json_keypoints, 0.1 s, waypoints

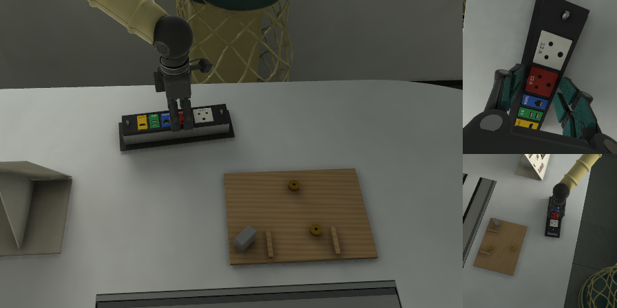R 616 -345 60, 1 1 -100, 99 -11 1, 62. Base. Camera 1429 -487 969, -58 20 -79, 29 96 2
{"arm": {"points": [614.3, -346.6, 179.5, 575.4, -340.8, 59.0, 656.6, -349.9, 60.1]}, "base": [0.0, 0.0, 0.000]}

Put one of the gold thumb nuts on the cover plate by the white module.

{"arm": {"points": [626.6, -340.4, 207.0, 587.9, -334.4, 86.5, 669.0, -343.6, 87.6]}, "base": [0.7, 0.1, 0.000]}
